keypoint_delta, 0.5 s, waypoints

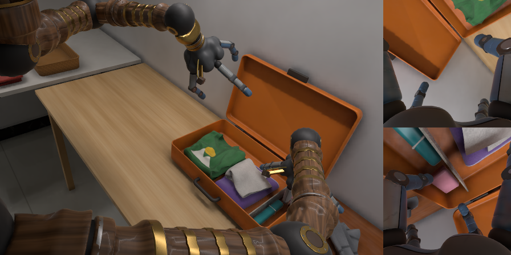R 434 764 682, 28 93 24, 61 -36 71, 86, tips 0 -53 179, 140 0 163, 0 53 178, -142 0 161. L 131 473 909, 50 77 40, -60 64 -48, 150, tips 0 85 179, 146 0 158, 0 -85 179, -146 0 157. Base. Camera 850, 5 61 79, 100 -8 0

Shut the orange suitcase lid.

R478426482495501493498501503t500498500i506500495m500502500r496500496 L500500500503497502497503498t500500500i500500500m500500500r501500500 B500500500
